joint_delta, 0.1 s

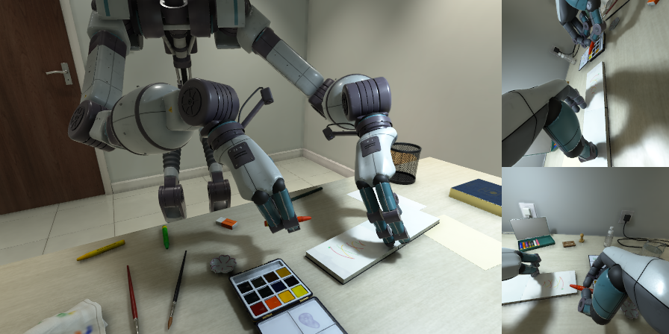R joints 77 5 -47 76 22 -63 59, 883 182 59, 3 45 -89, 100 -5 0, 0, tips 25 43 133, 28 66 136, 9 55 80. L joints 62 41 -27 89 37 -56 -24, 871 386 31, 30 34 -89, -80 60 -4, 85, tips 19 -6 153, 29 -111 155, 6 -112 154. Torso joints 377. Camera 1277 52 323, -92 16 -36, 18 98 -3

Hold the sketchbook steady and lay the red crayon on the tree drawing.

R536483486436595546399500t501507497i501494496m500501499 L501499498495500500498502t502502500i501499500m500500500 T499
